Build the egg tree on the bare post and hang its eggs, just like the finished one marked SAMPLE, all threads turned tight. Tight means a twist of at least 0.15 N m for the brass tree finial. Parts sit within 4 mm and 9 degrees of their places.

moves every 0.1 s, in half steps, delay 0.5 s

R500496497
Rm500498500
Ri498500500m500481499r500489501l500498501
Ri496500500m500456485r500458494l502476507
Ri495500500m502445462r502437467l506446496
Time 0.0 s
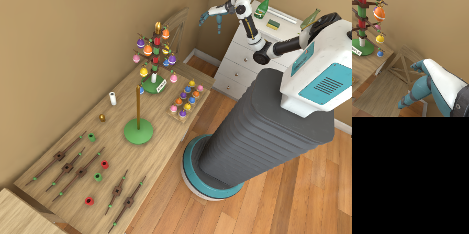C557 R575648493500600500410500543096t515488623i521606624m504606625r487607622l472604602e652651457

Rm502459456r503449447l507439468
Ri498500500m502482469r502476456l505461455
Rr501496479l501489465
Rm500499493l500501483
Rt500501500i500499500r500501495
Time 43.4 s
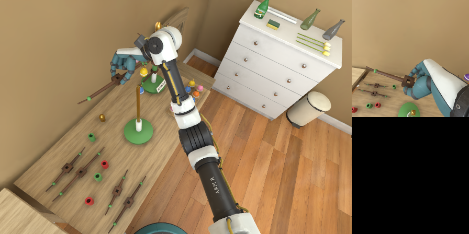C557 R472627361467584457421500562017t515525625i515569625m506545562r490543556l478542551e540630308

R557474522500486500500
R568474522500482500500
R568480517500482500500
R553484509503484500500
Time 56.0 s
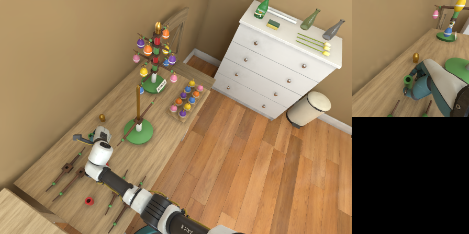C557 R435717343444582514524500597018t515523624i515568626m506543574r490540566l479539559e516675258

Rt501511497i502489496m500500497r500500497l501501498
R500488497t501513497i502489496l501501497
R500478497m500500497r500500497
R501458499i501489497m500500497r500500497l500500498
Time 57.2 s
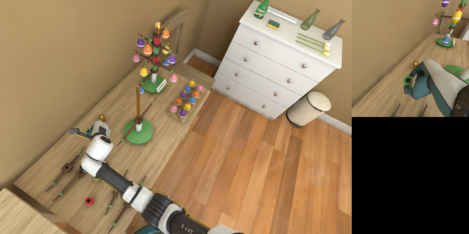C557 R436702343444582511520500598012t515526624i515562625m507544568r490540560l479540554e517675259

R527390521499462499500
R530390522499462499500
R533392525500462500500r499501499l500500499
R538394531501462499500
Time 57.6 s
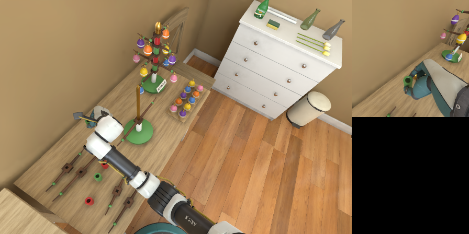C557 R440681346444583497497501600012t515526624i515562625m507544565r490541557l478541552e521672268

R546400537501462499500
R554408537501462499500
R566416535501462501500
R576424531500464503500
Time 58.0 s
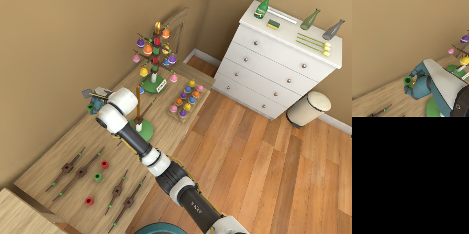C557 R446659350448583482471502596012t515526624i515562625m507545563r490542557l478542551e527663284

R583428530500464503500
R586432528500464503500
R589436525497462503500
R588442524497464503500
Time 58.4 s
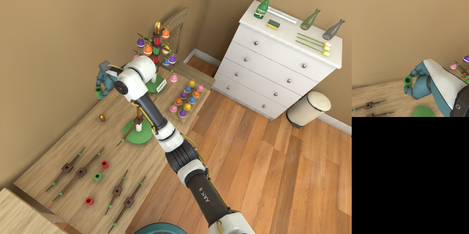C557 R456641357455584470446501584012t515526624i515562625m507545563r490542556l478542551e533648298

R582448520497468503500
R566460514499474501500
R545472506500482500500t502511498r500501500
R523484499500490500500
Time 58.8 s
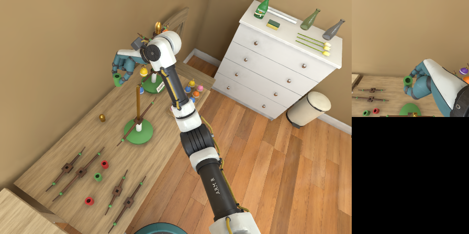C557 R473627364462583459427500568012t515526624i515562625m507545563r490542556l478542551e542633307

R510492496
hold
hold
hold
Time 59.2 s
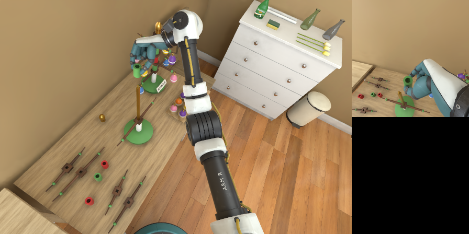C557 R489618368470582451414500551012t515526624i515562625m507545563r490542556l478542551e542617310

hold
hold
R502498490
hold
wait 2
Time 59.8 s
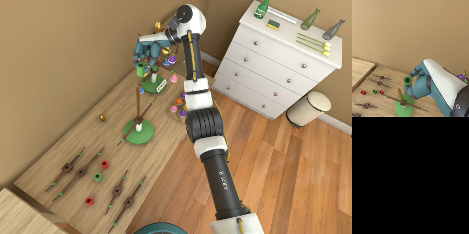C557 R491617368472582450413500549012t516526624i515562625m507545563r490543556l478542551e541612311

hold
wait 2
R498496483
R496498469
R497502457
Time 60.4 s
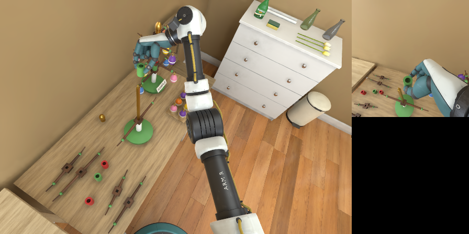C557 R491617368472582450413500549012t516526624i515562625m507545563r490543556l478542551e542613311

R496506453499498499500
R497514463
R498524480
R500528494500500500500
R500530497
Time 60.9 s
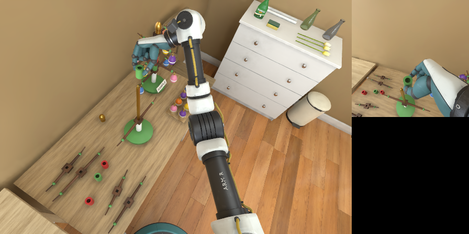C557 R490618364472582450413500549012t516526624i515562625m507545563r490543556l478542551e544617311

R502534496
R502542496
R502562496
R502582496
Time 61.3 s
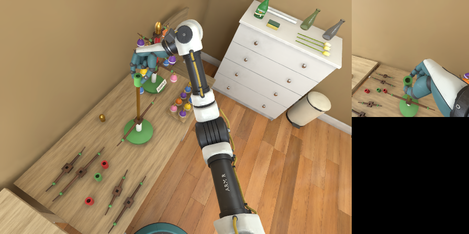C557 R489622359473582449412501548012t516526624i515562625m507545563r490543556l478542551e551624310

R503598497
R502606496
R502610496
R502610496
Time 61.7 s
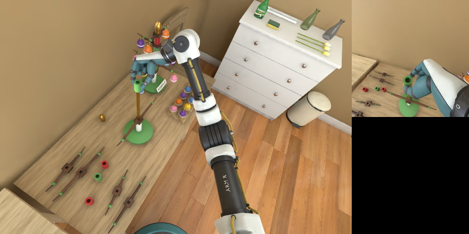C557 R489632359473582449412501548012t516526624i515562625m507545563r490543556l478542551e557629309

R502608496
R502606496
R502590496
R502572496
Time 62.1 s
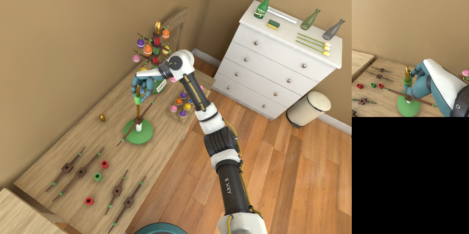C557 R489651359473582449412501548012t516526624i515562625m507545563r490543556l478542551e563635307

R502546496t500511497
R502526496
R502508496
hold
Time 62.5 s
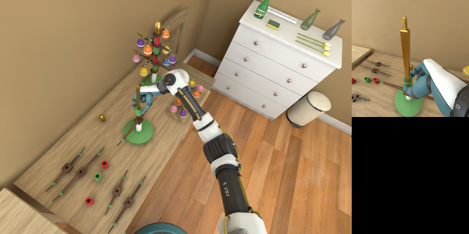C557 R489676359473582449412501548012t516527624i515563625m507545563r490543556l478542551e564644303

hold
hold
hold
R500494497
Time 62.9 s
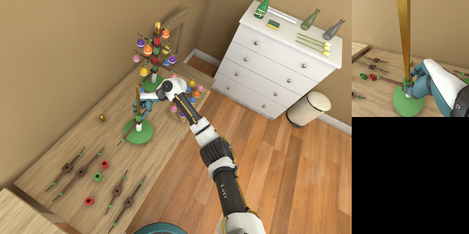C557 R489683359473582449412501548012t515527624i515563625m507545563r490543556l478542551e563646302

R501494499
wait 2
Rt501508498i501492498
Rt500503499i500497499
Rt500499500i500501500
Rt500497500i500503500
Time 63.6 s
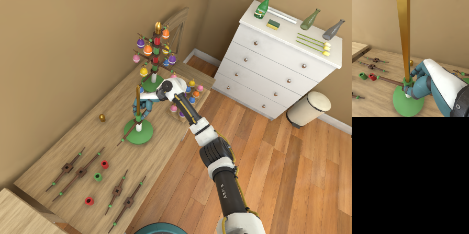C557 R489683359473582449412501548012t515527624i515563625m507545563r490543556l478542551e563646302

Rt500495500i500505500
Rt500485500i500517499m500500502r500498503l501499504
Rt500490500i500514500m500498507r500497504l500499503
Rt500494500i500509500m500499509r500498507l501498506
Rl500499503
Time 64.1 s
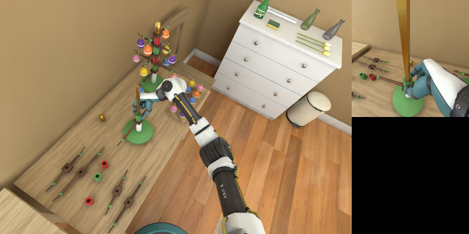C557 R489683359473582449412501548013t515526624i515564626m507545563r490543556l478542551e563646302

Rm499500504r500500503
R500494497m499500502r500500502l500500502
R504486504m500500502r500500502
R511476512r500500502
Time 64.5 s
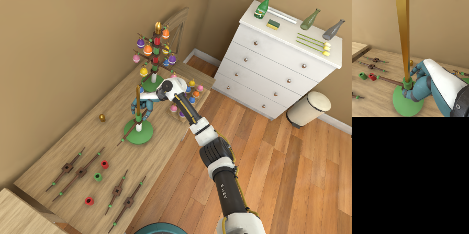C557 R489683359473582449412501548031t515515624i515578625m507544566r490541559l478541553e563646302

R523460523r500500502l501500501
R535448528499498499500l501500501
R554454519496492496500
R570470497495488494500l500500501
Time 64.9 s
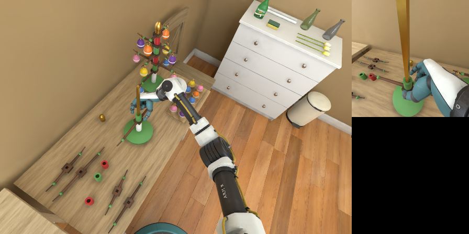C557 R489683359473582449412501548032t515514624i515580626m506543573r490540563l478540557e562646302

R577486466495482491500
R571494442495478488500
R546502419498474489500
R514508402501474492500
